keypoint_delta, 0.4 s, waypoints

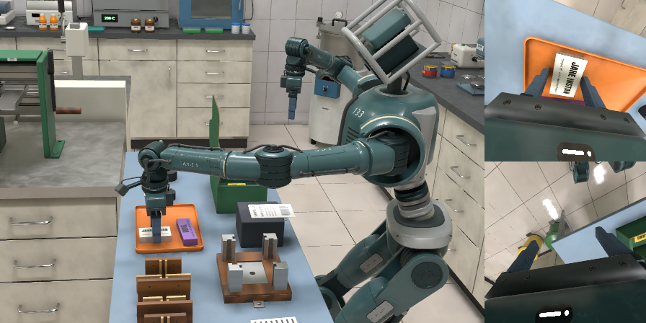R 191 618 2002, 0 100 0, -13 0 -99, 110. L -191 783 1438, 1 100 1, -20 -1 98, 62. Base. Camera 1656, 2 37 93, 100 -4 0

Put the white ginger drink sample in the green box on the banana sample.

R500500500 L500500500501500493499499507 B500500500
